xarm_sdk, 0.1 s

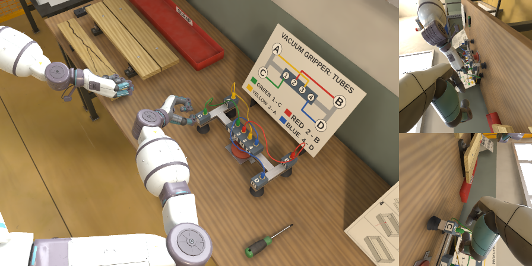R 780 54 148, 80 -34 -50, 39 92 0, 9, tips 23 38 133, 26 79 135, 9 54 86. L 636 295 194, 89 20 -42, -26 96 -10, 10, tips 24 -37 133, 26 -79 135, 9 -54 93. Camera 321 -635 1229, 32 46 -83, 82 -57 0
right.set_servo_cartesian([780.2, 54.0, 148.3, 179.6, 60.0, 156.7])
right.set_gripper_position(64)
right.move_thumb(23.5, 37.5, 132.7)
right.move_index(26.0, 79.4, 135.0)
right.move_middle(8.8, 54.3, 86.1)
left.set_servo_cartesian([636.1, 294.6, 194.0, -166.2, 64.6, -152.2])
left.set_gripper_position(68)
left.move_thumb(24.0, -37.0, 133.4)
left.move_index(26.0, -79.4, 135.2)
left.move_middle(9.0, -54.5, 92.5)

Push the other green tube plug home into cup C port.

right.set_servo_cartesian([731.6, 36.7, 174.3, 179.7, 60.0, 156.7])
right.set_gripper_position(70)
right.move_thumb(23.5, 36.9, 132.8)
right.move_index(25.8, 79.7, 134.9)
right.move_middle(8.8, 54.1, 91.3)
left.set_servo_cartesian([635.4, 293.8, 193.9, -166.3, 64.6, -152.3])
left.set_gripper_position(70)
left.move_thumb(24.1, -36.7, 133.5)
left.move_index(25.4, -79.9, 135.0)
left.move_middle(8.9, -54.0, 92.2)
